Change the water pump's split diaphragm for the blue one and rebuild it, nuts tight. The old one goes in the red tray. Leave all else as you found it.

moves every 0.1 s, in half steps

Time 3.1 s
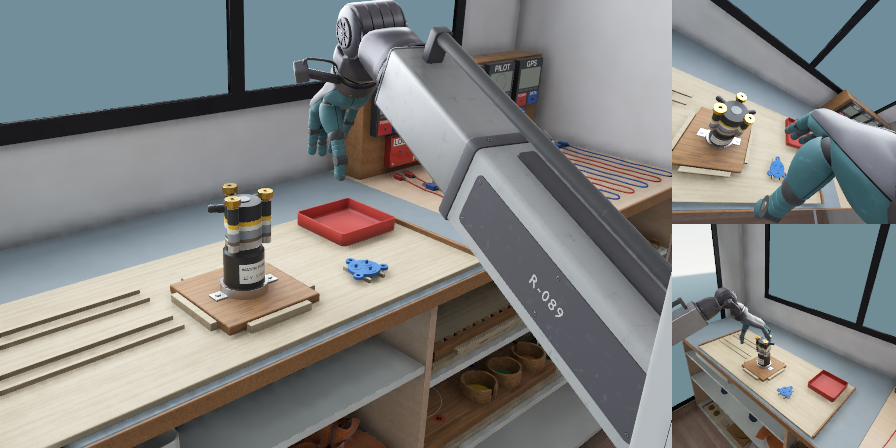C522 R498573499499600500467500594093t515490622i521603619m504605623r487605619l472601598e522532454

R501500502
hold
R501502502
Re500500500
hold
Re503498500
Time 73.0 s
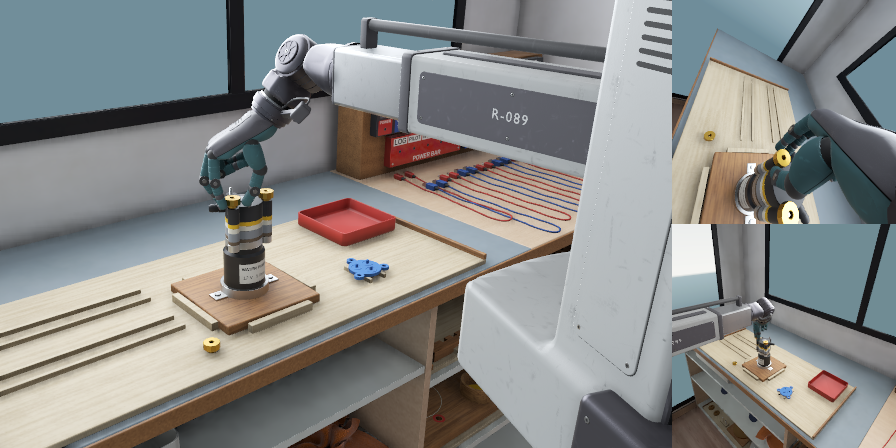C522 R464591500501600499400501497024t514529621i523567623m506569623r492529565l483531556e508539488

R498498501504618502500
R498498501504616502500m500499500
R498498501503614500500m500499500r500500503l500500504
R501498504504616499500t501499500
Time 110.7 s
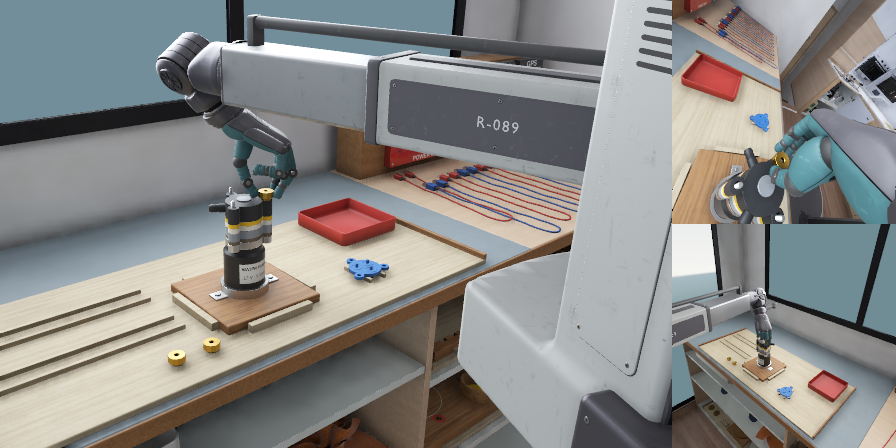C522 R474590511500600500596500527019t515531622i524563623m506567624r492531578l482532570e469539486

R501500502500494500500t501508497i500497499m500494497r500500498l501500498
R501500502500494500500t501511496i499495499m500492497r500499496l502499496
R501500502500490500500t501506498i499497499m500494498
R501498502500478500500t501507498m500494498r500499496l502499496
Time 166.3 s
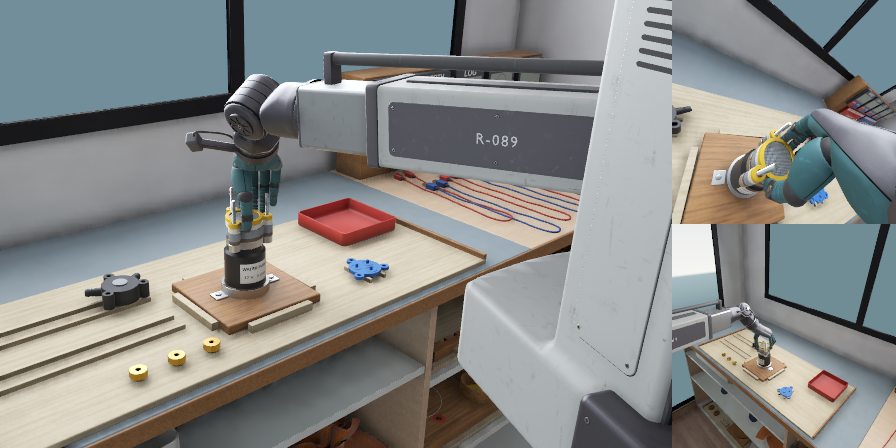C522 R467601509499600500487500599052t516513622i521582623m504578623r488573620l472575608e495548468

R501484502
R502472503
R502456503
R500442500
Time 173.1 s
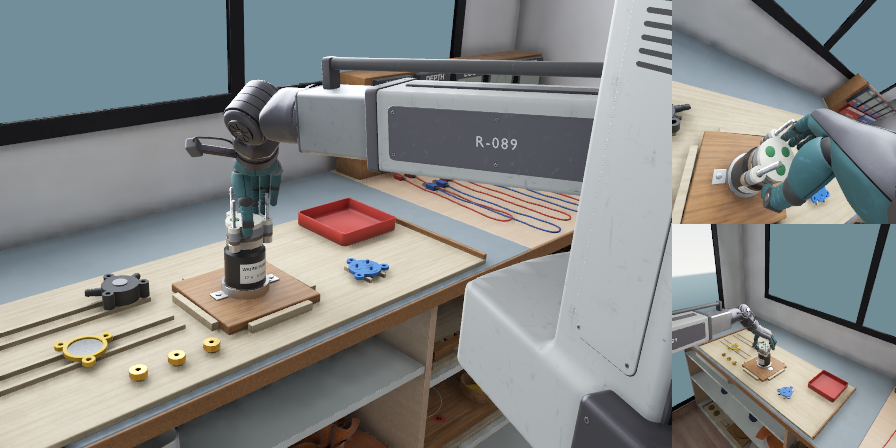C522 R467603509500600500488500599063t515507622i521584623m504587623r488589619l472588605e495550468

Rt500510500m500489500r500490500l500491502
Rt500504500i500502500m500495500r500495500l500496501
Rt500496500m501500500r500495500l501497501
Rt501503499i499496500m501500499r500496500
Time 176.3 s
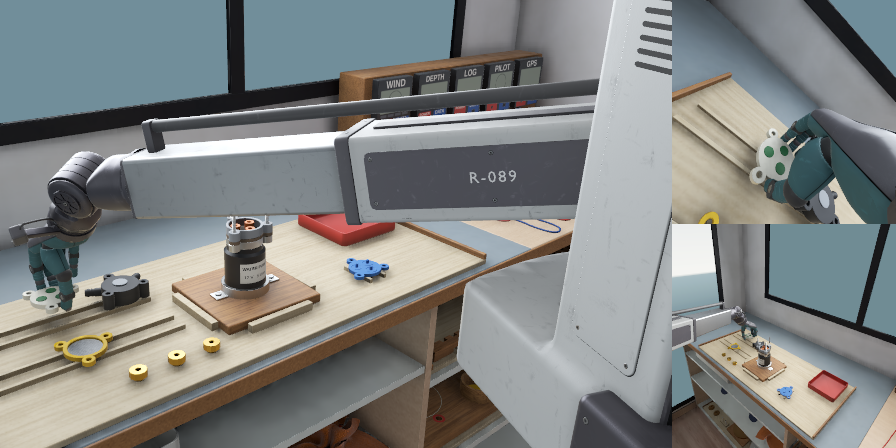C522 R398627484500600500430500571051t514513622i522582623m503577623r488573619l473575607e442571458

R501536502
R501526502
R501518502500500503500
R501508502
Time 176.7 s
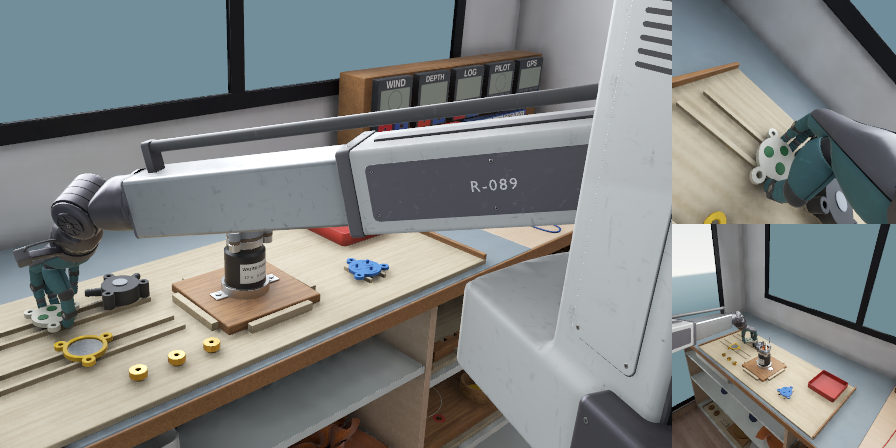C522 R397633483500600500428500570051t514513622i522582623m503577623r488573619l473575607e442576459

R502504503
hold
hold
Rt501513498i499490500m501495499
R501500502500498500500t500505500i500497500m500498500
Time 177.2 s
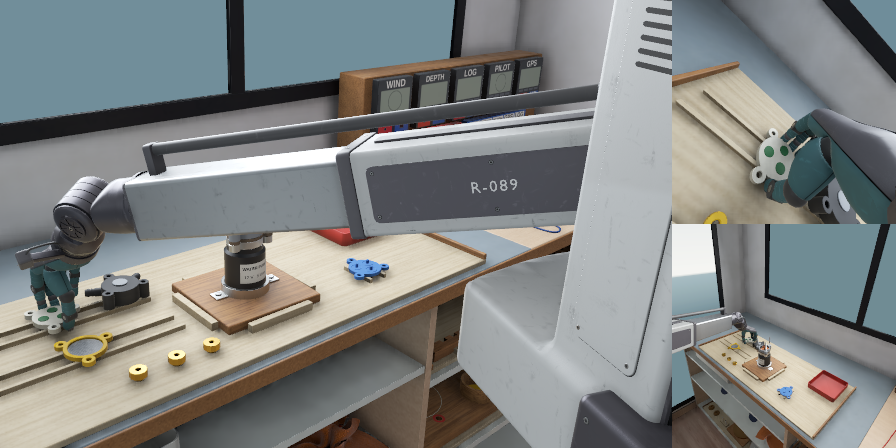C522 R397633484500600500428500570051t514513622i522582623m504578623r488573619l473575607e443577459

Rt500499500i500501500m500501500
R501500502500500500500r500501500l500501500
R501496502t500499500i500501500m500501500r500502500l500502500
R501490502i500501500m500501500l500502500
R501476502t500497500i500503500m500503500r500504500l500503499
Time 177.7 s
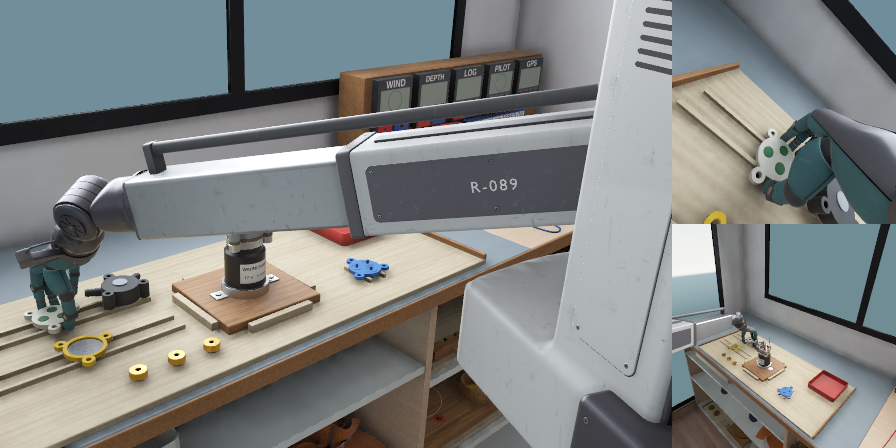C522 R397633483500600500428500569055t514511623i522584623m503579623r488575619l472577607e443576459

R502462503t500494499i500505500m500508500r500509500l500507499
R508446504500504500500t501493500i499507500m500510500r500515500l500512497
R517434507499508498500t501496500i499504500m501508500l500512497
R534422513500514500500
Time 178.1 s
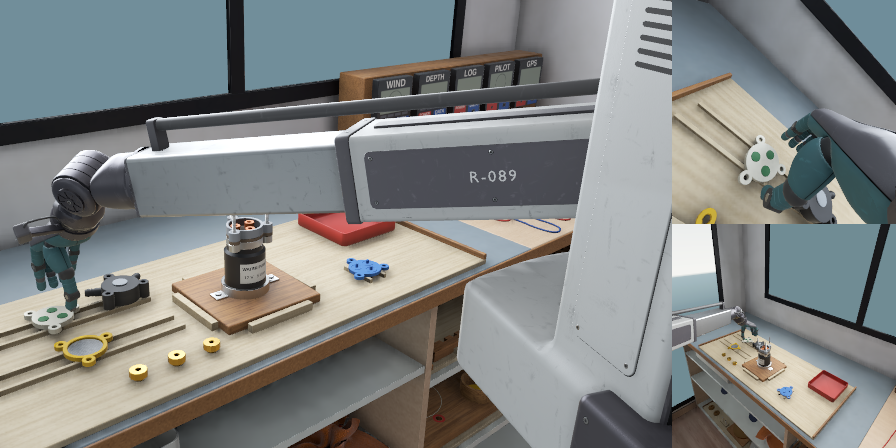C522 R399622484500600500430500571070t515505622i521590623m503589623r488588620l472587605e444567458

R550414521500518500500
R569410527500522500500
R582410532500526500500
R592414535500528500500
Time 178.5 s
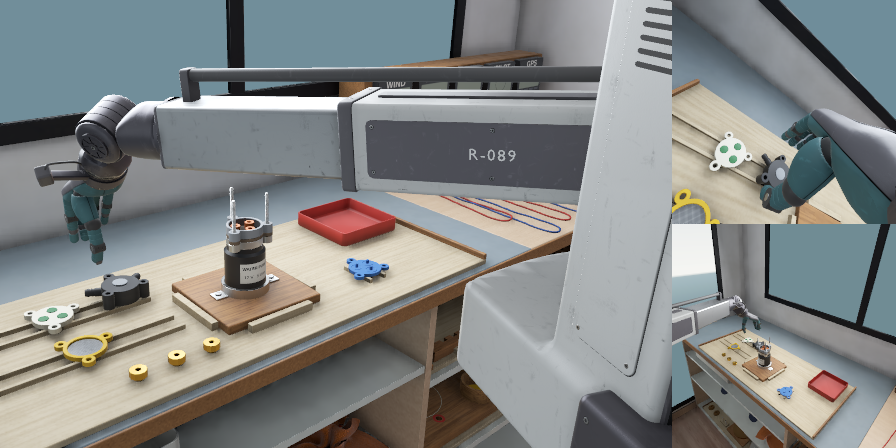C522 R412604489499600500442499581070t515505622i521590623m504590623r488590619l472591604e455551459

R597420536499530498500
R601428538499532498500
R604434541500532500500
R609440542502532499500
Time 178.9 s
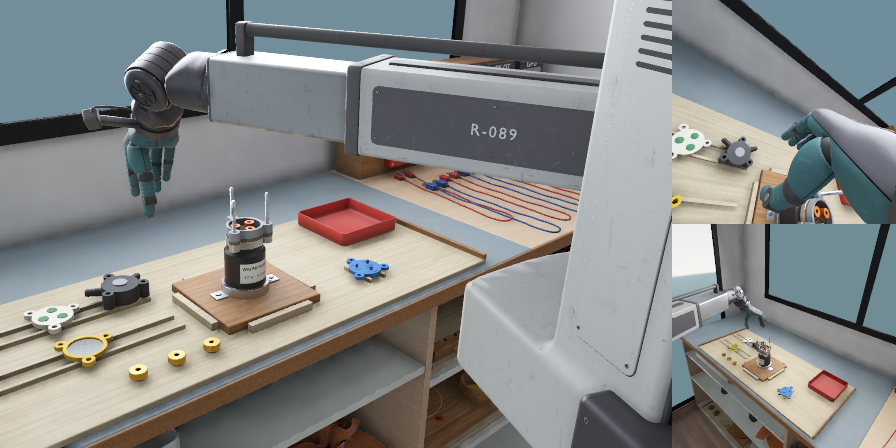C522 R433588497499600500461500592070t515505622i521590623m504590623r488590619l472591604e470537462

R612446542500530497500
R616458544499528498500
R617476546499526498500
R603518539500520497500
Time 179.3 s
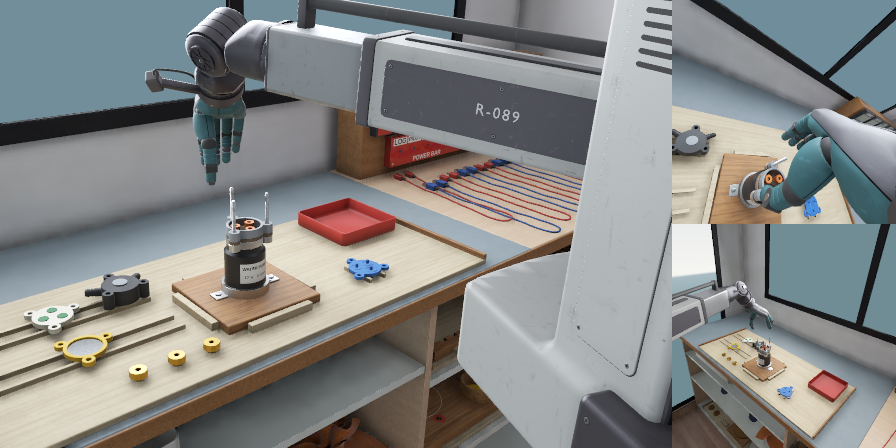C522 R457579505499600499481500598070t515505622i521590623m504590623r488590619l472591604e487530466

R578560530502514499500
R543586518502508499500
R516588508
R502576503
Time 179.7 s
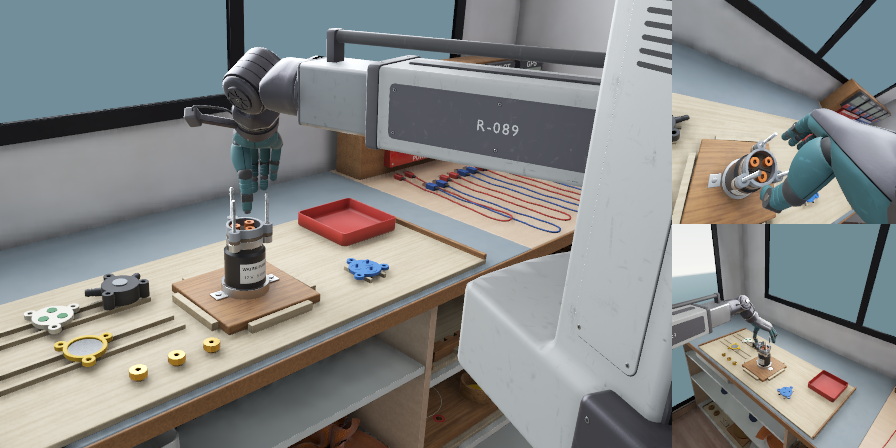C522 R467594509500600500488500599070t515505622i521590623m504590623r488590619l472591604e495543468

R501558502
R501540502
R501528502
R501518502
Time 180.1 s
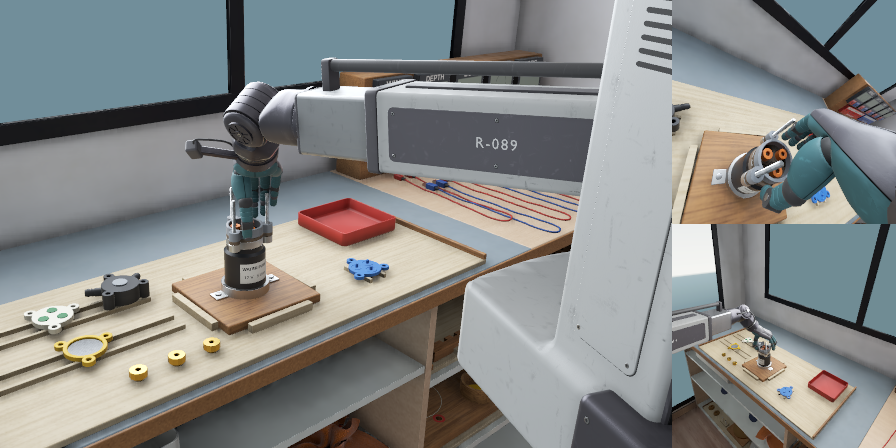C522 R467604509500600500488500599070t515505622i521590623m504590623r488590619l472591604e495551468

R501510502
hold
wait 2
Rt500505500i500497501m500497500r500497500l500497501
Rt500509500i500493501m500493500r500493500l500494502
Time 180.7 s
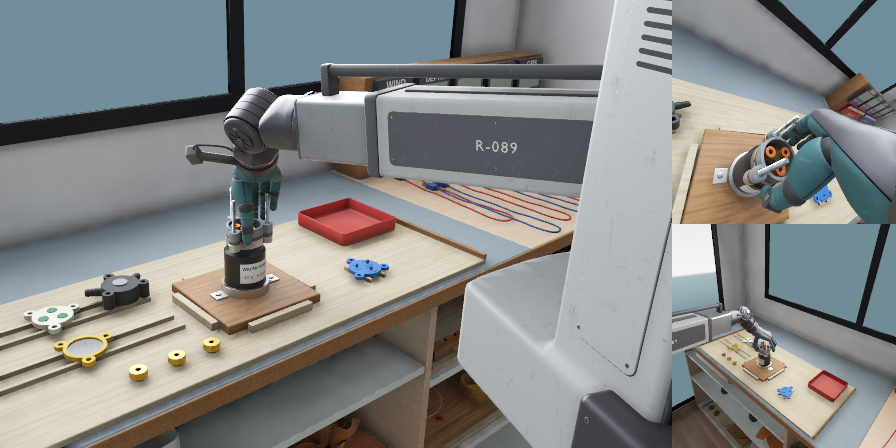C522 R467605509500600500488500599069t515505623i521590623m504590623r488590619l472590604e495552468

Rt500511499i500490500m500490499r500490500l500491503
Rt500509500i500490500m500489500r500489500l500491502
Rt500501500i500502500m500495500r500495500l500497501
Rt500494500i500506500m500496500r500496500l500497501
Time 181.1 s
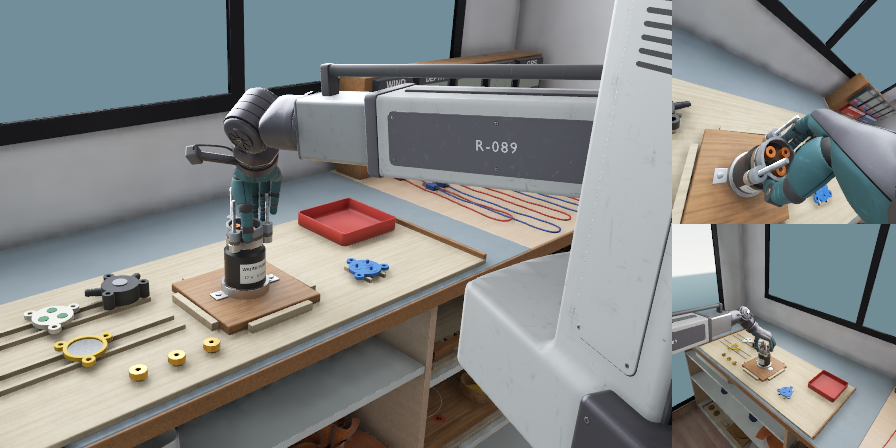C522 R467605509500600500488500599054t515512623i521583623m504579623r488578619l472581607e495552468

Rt500503499i500497500m500500499
Rt500511498i500491500m500497499
Rt501518498i500487500m500496499
Rt501515498m500494499l500499500
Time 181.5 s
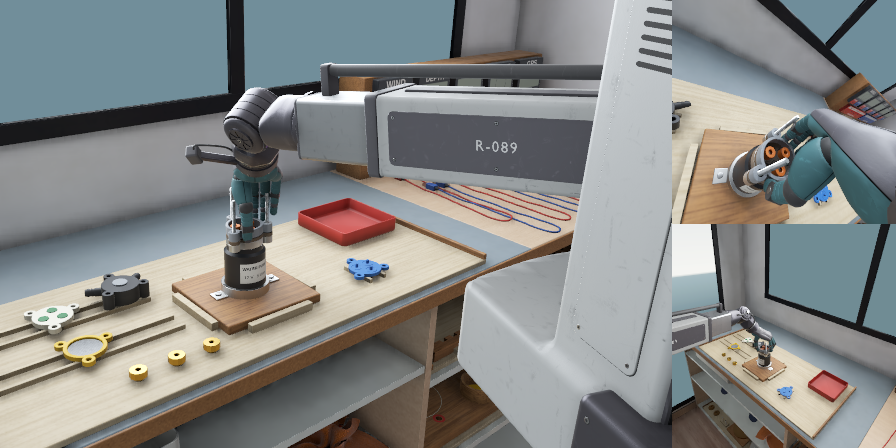C522 R467605509500600500488500599053t515513622i521583623m504579623r488577620l472579607e495552468

R501498502t501516497i500487499m500491499r500497500l500497500
R501494502t501517497l500496501
R501484502r500497500
R501474502
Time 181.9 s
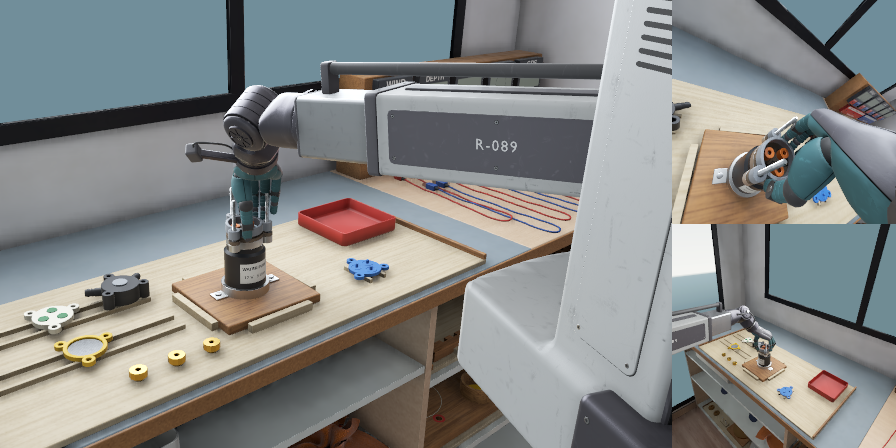C522 R467604509500600500488500599052t515513622i521581623m504578623r488574620l472575608e495551468

R501456502
R501438502
R497418500
R489410491
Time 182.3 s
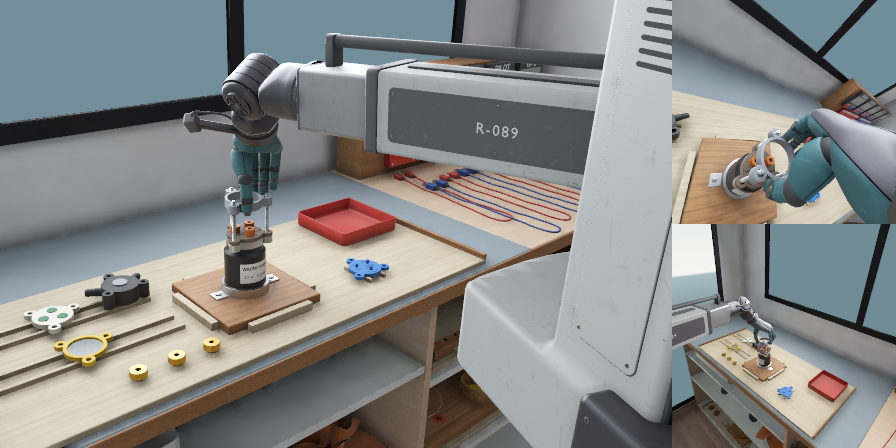C522 R467591509500600500488500599052t515513622i521582623m504578623r488573620l472575608e495540468

R457426462
R425458431
R409500415
R410534417
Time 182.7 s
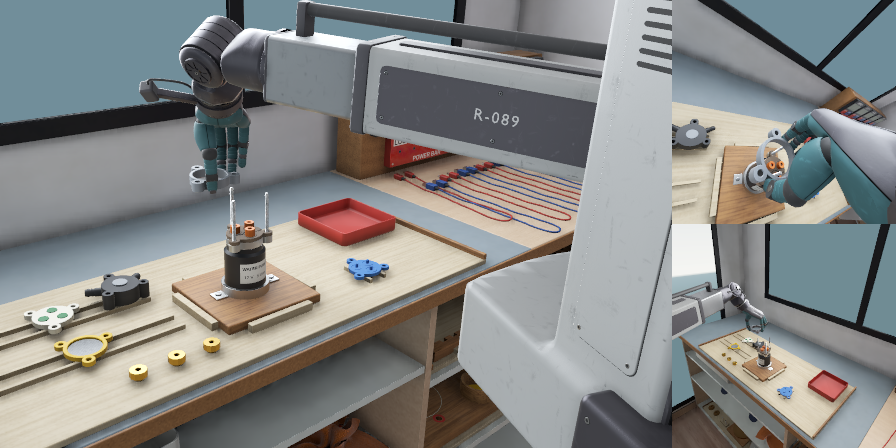C522 R454582496500600501488499599052t515513622i522582623m504578623r488573620l472575608e483532458

R424568429
R435594441
R450612455
R465620469
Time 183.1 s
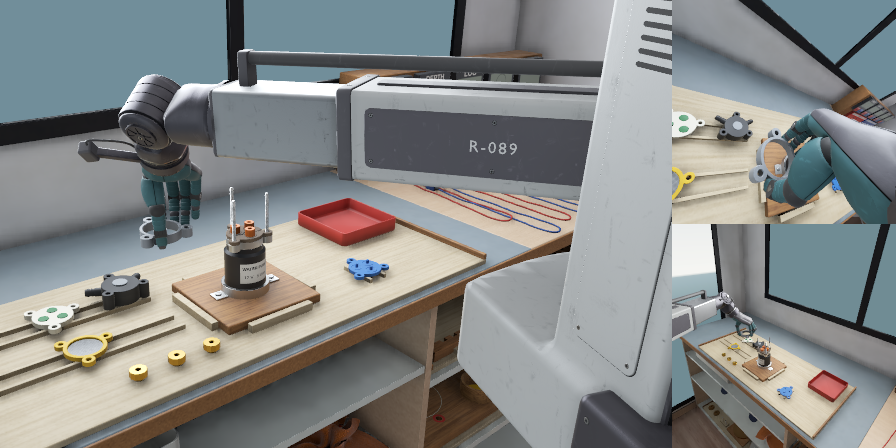C522 R439600483501600501488499599052t515513622i522582623m504578623r488573620l472575608e469548447

R479614481
R486602488
R494584495
R497568500
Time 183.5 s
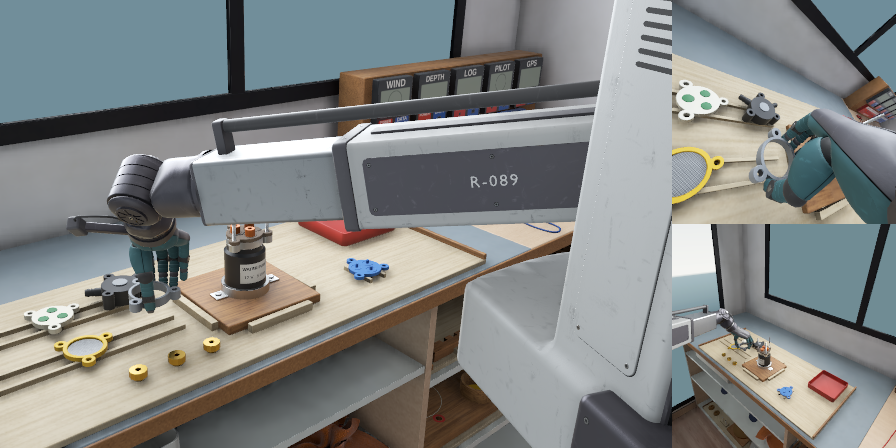C522 R436622479500600500488500599052t515513622i522582623m504578623r488573620l472575608e466567444

R500550500
R501536502
R501524502
R500516503
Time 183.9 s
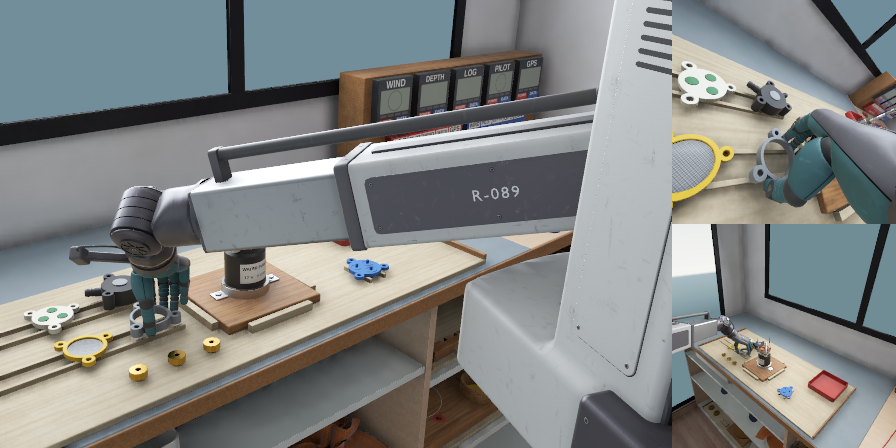C522 R436631479500600500488500599052t515513622i522582623m504578623r488573620l472575608e465574444

R501510502
R502506503
hold
hold
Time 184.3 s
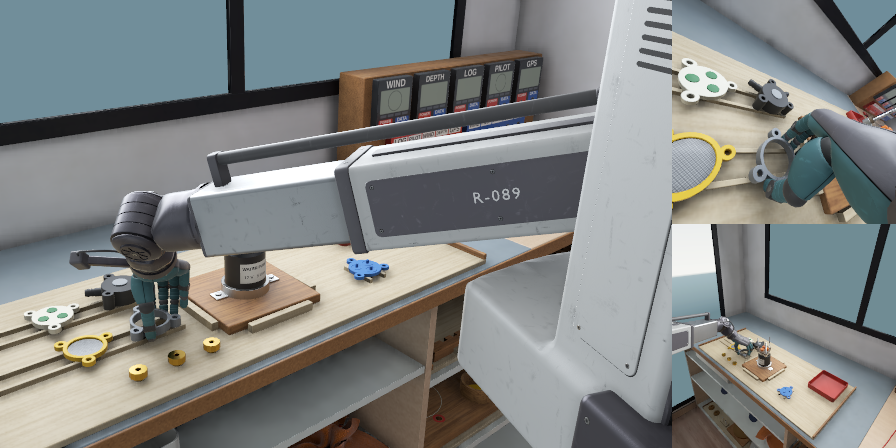C522 R436632479500600501488499599051t515513622i522582623m504578623r488573620l472575608e465575444

Rt501509499i499494500m500496499
Rt499500500i500501500m500501500
Rt500499500r500501500l500501500
R501502502
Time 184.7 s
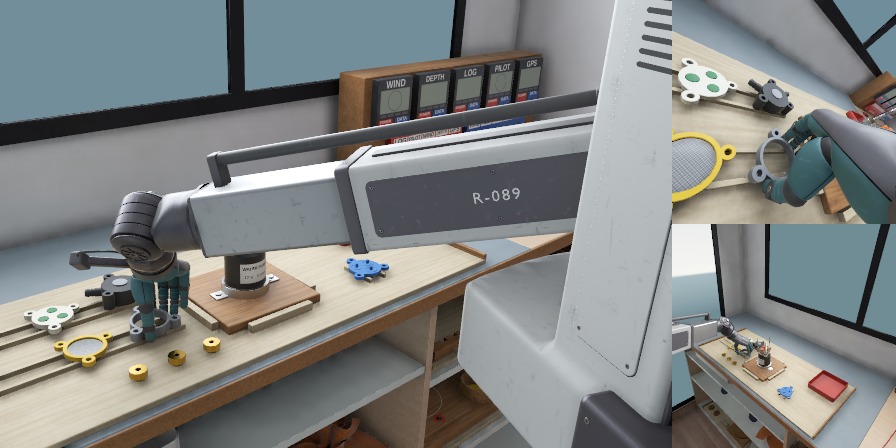C522 R436632479500600501488499599054t516511623i521583623m504578622r488573620l472575608e465575444

R501498502t500500499i500501500m500502501r500502500l500502500
R501492502t500499500r500502500l500502500
R502478503t499495499i500505500m500507500r500506500l500505499
R502464503t499492499i500508499m500510499r500512500l500510498
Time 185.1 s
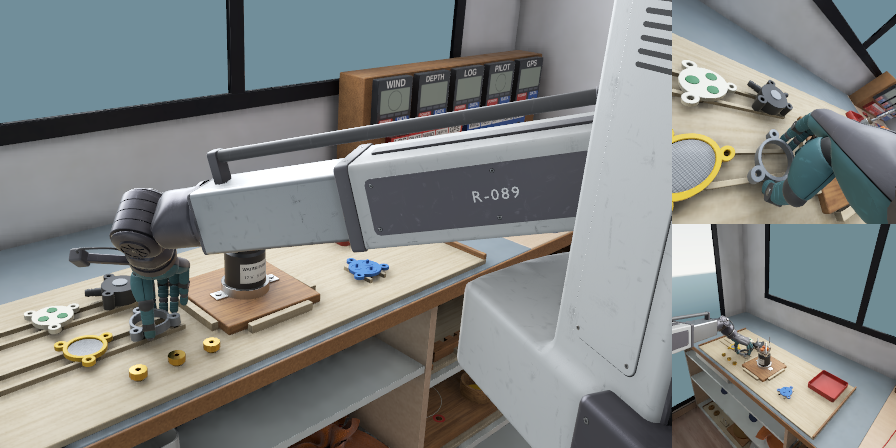C522 R436630479500600500488500599058t516509622i522585623m504581623r488576620l472578607e465573444

R502446503t499494499r500514500l501510498
R504430505t500498500i500503500m500505500l500509497
R507410507l500506498
R511398512
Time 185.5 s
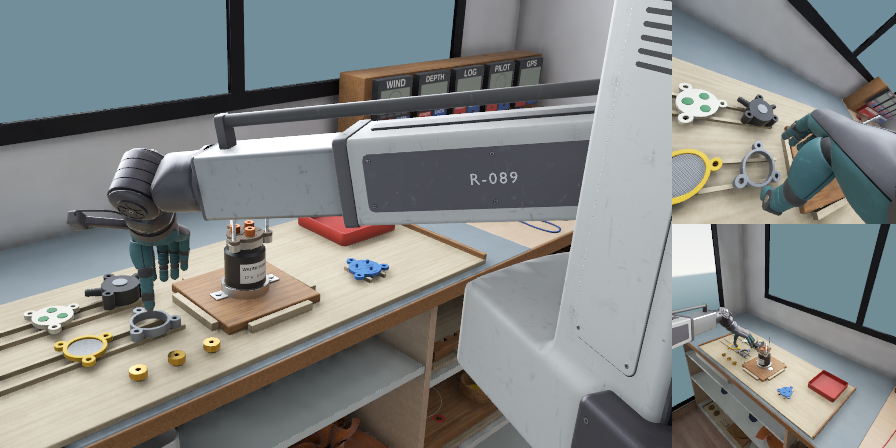C522 R436616479500600500488500599071t515504622i522591622m504590623r488590620l472589604e466561445

R518390519
R527388527
R540390538
R550398548i499499500
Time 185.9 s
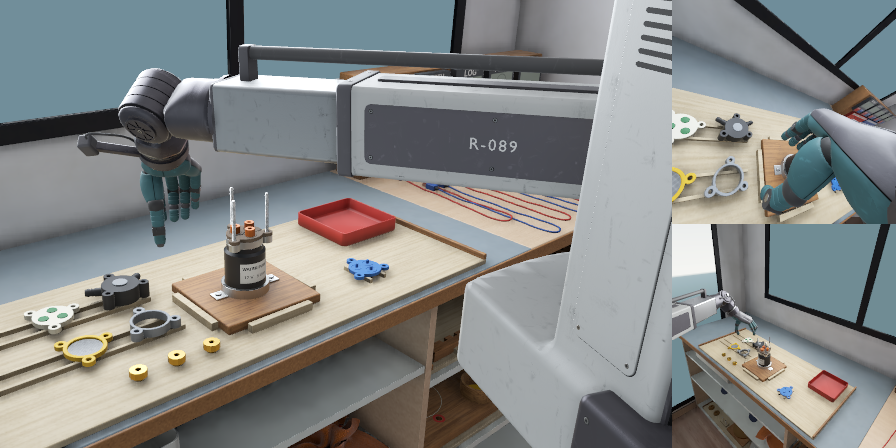C522 R442593485500600500488500599071t515505622i522591623m504590623r488590620l472590604e472541449

R565416562
R574440572
R585470579
R587498583
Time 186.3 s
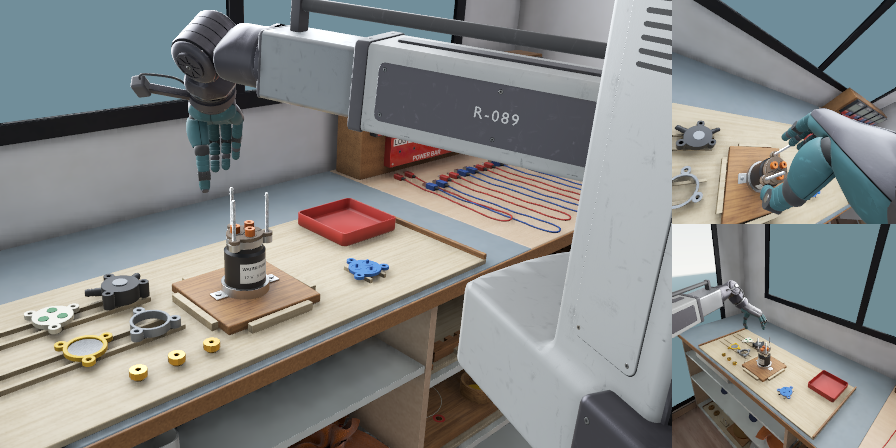C522 R456579499500600500488500599070t515505622i521590623m504590623r488590620l472590604e485530460

R571540567
R550574548
R524590527
R508588511500500500500
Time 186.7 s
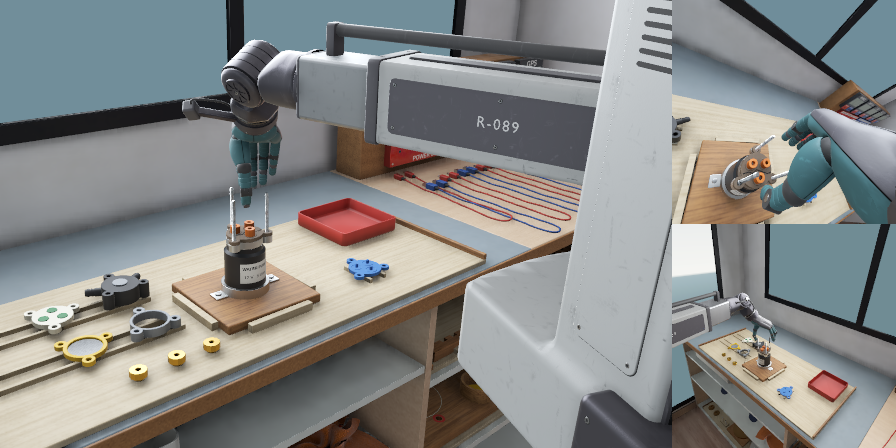C522 R467592509500600500488500599070t515505622i521590623m504590623r488590620l472590604e495541468

R501574502
R501556502
R501540502
R501530502
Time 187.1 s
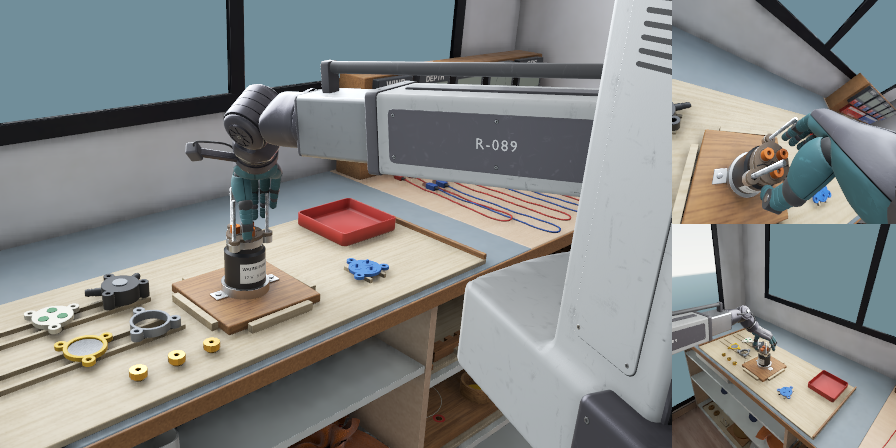C522 R467605509500600500488500599070t515505622i521590623m504590623r488590620l472590604e495551468

R501518502
R501510502
hold
Rt500501500
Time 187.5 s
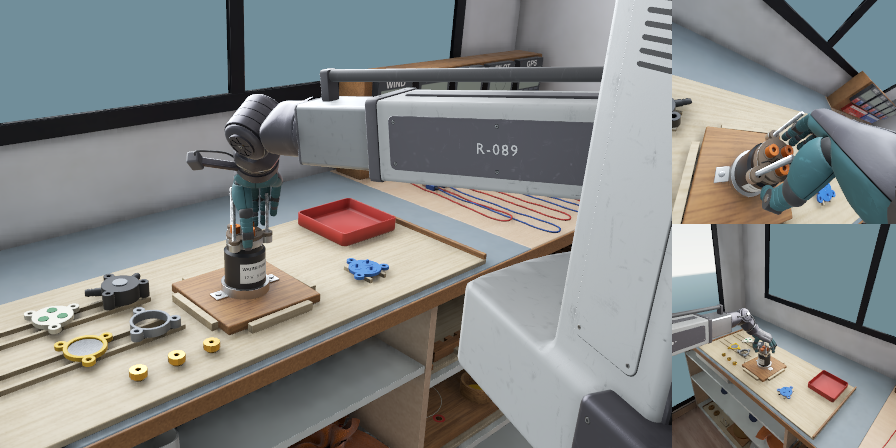C522 R467607509499600500488500599069t515505622i521590623m504590623r488590620l472590604e495554468

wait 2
Rt500503500i500494500m500496500r500497500l500497501
Rt500506500i500490500m500493500r500494500l500494502
Rt500509500i500488500m500490500r500490500l500491503
Rt500510500i500494500m500489500r500489500l500491502
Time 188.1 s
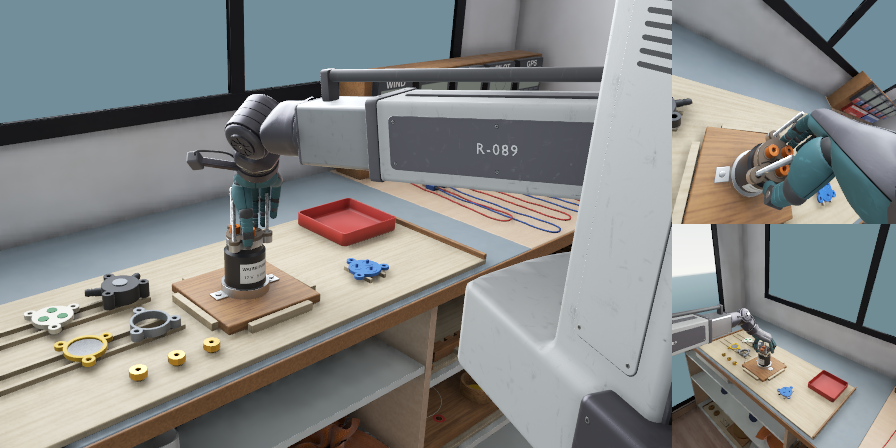C522 R467607509499600500488500599056t515511622i521582623m504582623r488583620l472583606e495554468

Rt500508500i500499500m500495500r500496500l500496501
Rt500497500i500498500m500501500r500496500l500496501
Rt501503499i500493500m500499499r500496500l500496501
Rt501510499i500489500m500496499
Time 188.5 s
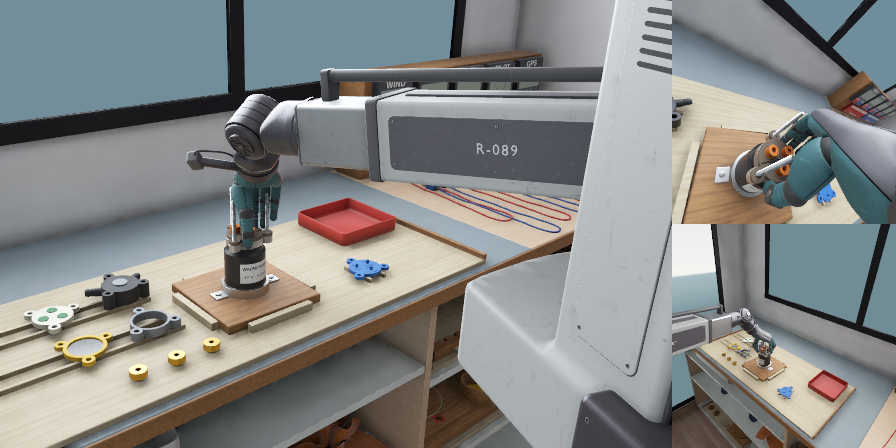C522 R467607509499600500488500599054t515511622i521581623m504580623r488576620l472577607e495554468

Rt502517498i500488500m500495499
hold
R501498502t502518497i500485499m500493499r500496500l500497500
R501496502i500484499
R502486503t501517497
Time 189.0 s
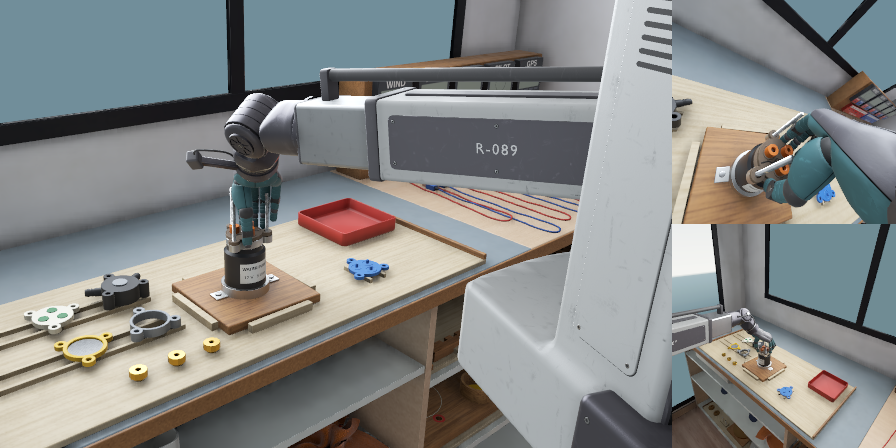C522 R467607509500600500488500599052t515513622i521581623m504578623r488572620l472574608e495553468

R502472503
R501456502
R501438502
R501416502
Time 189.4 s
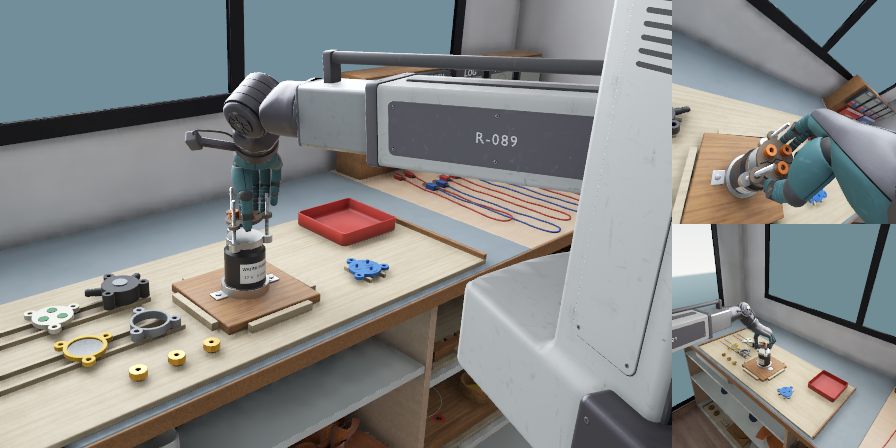C522 R467598509500600500488500599051t515513623i522581623m504578623r488571620l472573607e495546468

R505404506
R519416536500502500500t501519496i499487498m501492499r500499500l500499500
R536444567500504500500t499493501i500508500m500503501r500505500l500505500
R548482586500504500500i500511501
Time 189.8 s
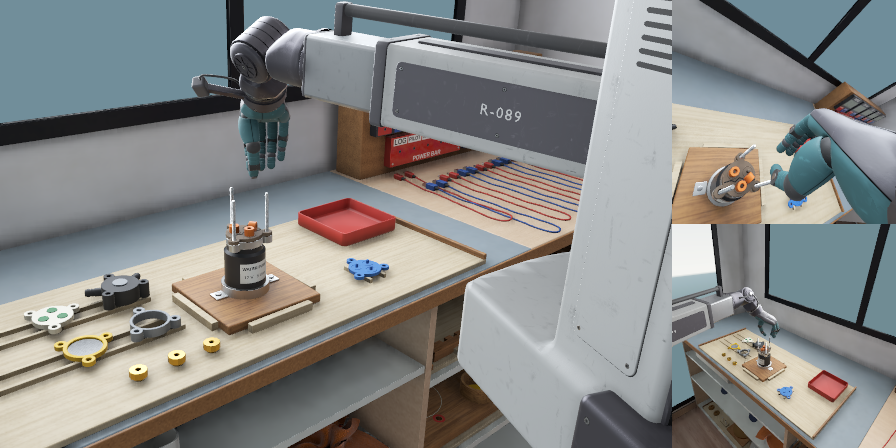C522 R471582516500600500489500599023t516530619i521566622m504570622r488572620l472574608e497532474

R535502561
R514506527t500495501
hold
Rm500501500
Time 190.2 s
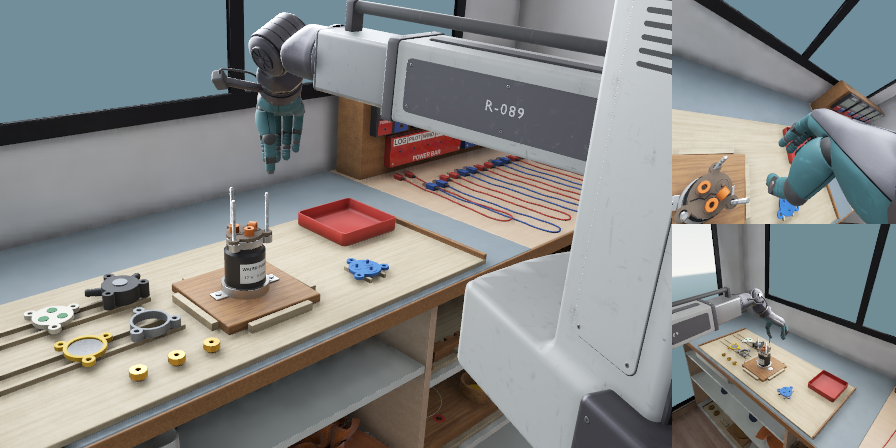C522 R475582524500600500490500599042t515519622i521576623m504575623r488576620l472578607e500532480

Rt500498500i500502500m500503500r500502500l501502500
R499500496t500495500i500505500m500506500r500506500l500505499
R493502487t500492500i500509500m500509500r500509500l500508498
R488504477t500489500i500510500m500510500r500511500l500509497
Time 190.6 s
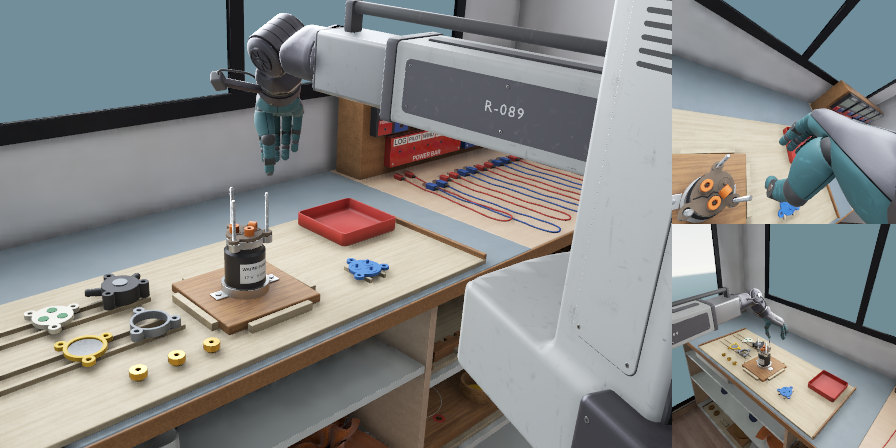C522 R474582522500600500490500599051t515515622i521581623m504581623r488581620l472583606e500533479

R483506470500498500500t500490500i500509499m500509500r500509500l500508497
R483506466t500494500l500505498
R483504466500498500500
R483504466
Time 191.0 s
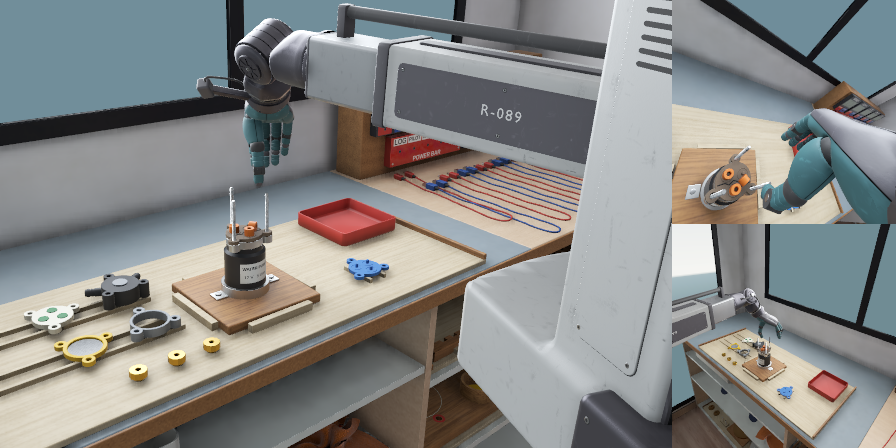C522 R471583515500600501489499599069t515506622i521590623m504590623r488590620l472590603e497534473

R482506468498498501500
R488504477
R492502486
hold
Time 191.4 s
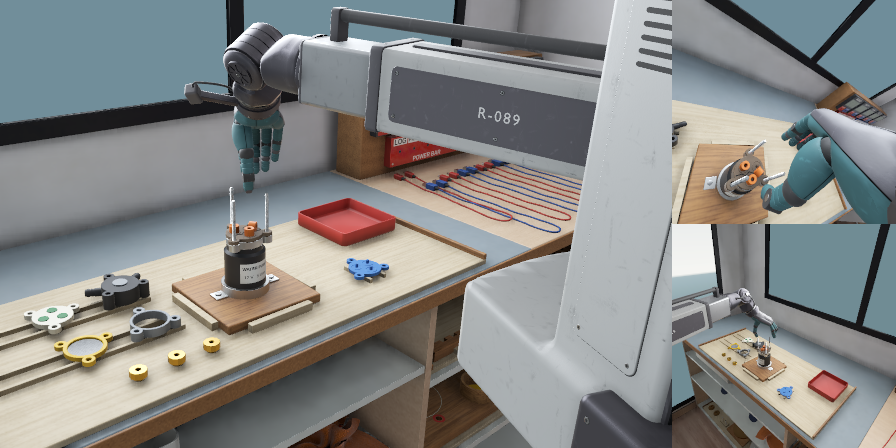C522 R468584509500600500488500599069t515505622i521590623m504590623r488590620l472591603e495534468

hold
hold
R501500502
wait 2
R501512502
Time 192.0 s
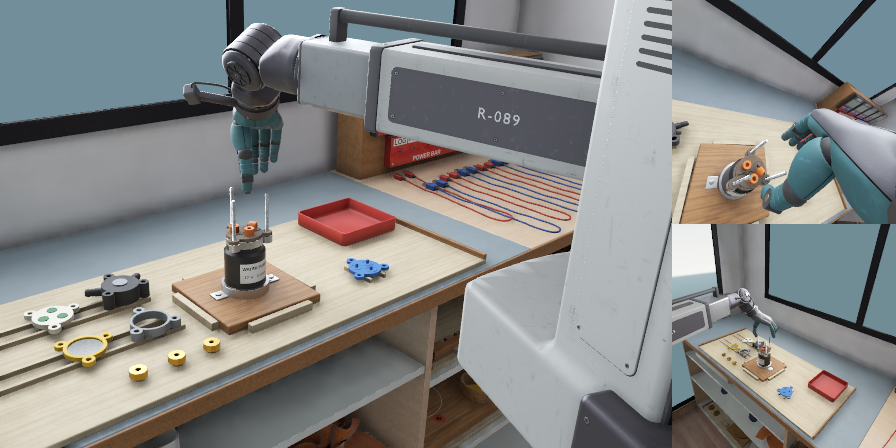C522 R468584509500600500488500599069t515505622i521590623m504590623r488590620l472591603e495534468

R498526501
R498536501
R500542503
R501546502
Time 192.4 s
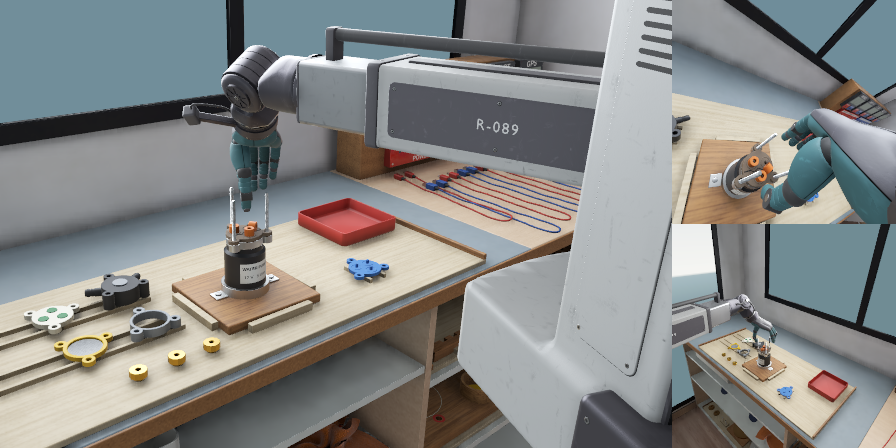C522 R467592509500600500488500599069t515505622i521590623m504590623r488590620l472591603e495540468

R501546502
R501546502
R501544502
R502540503
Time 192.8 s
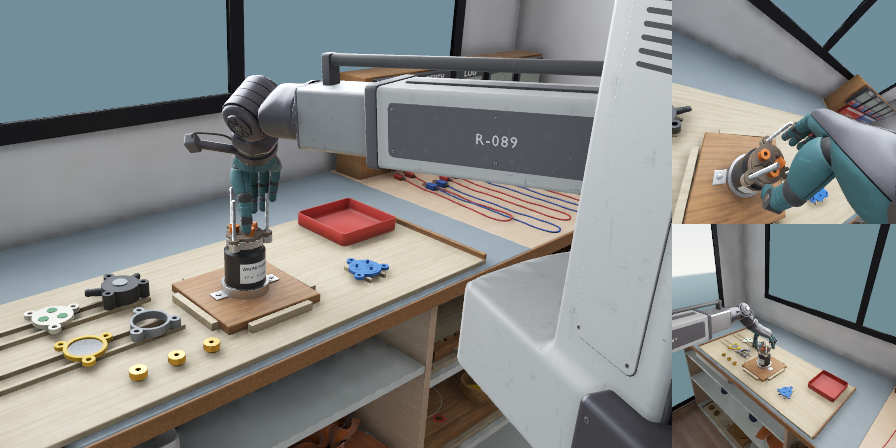C522 R467602509500600500488500599069t515505622i521590623m504590623r488590620l472591603e495548468

R501534502
R501524502
R501518502
R502510503
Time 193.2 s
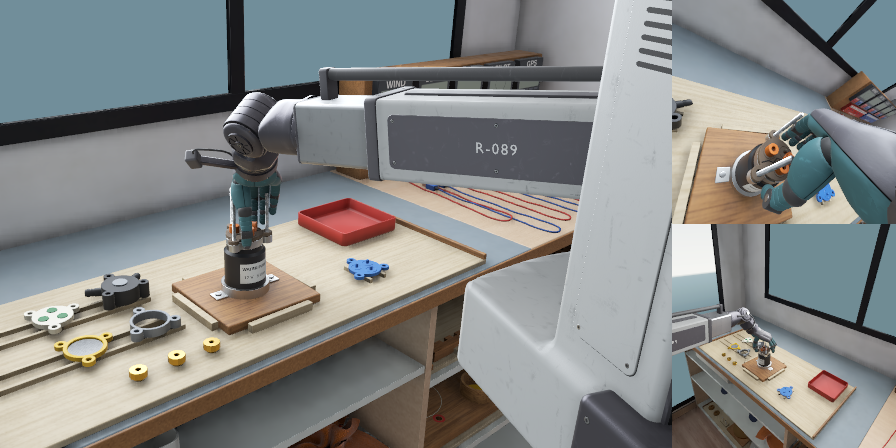C522 R467607509500600500488500599069t515505622i521590623m504590623r488590620l472591603e495553468

R502506503
R500504503
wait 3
Rt500503500i500497500m500496500r500498500l500503499
R502502503t500506500i500493500m500493500r500494500l500501500
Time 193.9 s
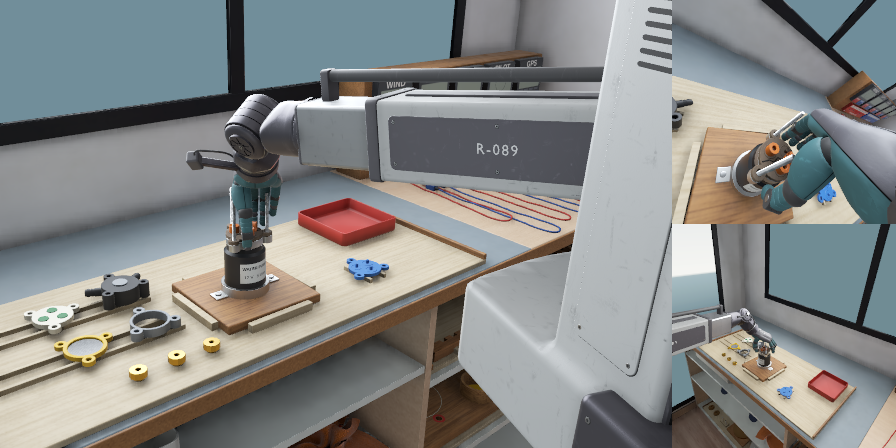C522 R467607509499600500488500599068t515506622i521589623m504589623r488590620l472591603e495554468

Rt500509500i500490500m500490500r500491500l500497501
Rt500510500i500494500m500489500r500489500l500494502
R500500503t501508500i500498500m500495500r500496500l500492503
Rt501496500i500498500m500499500r500496500
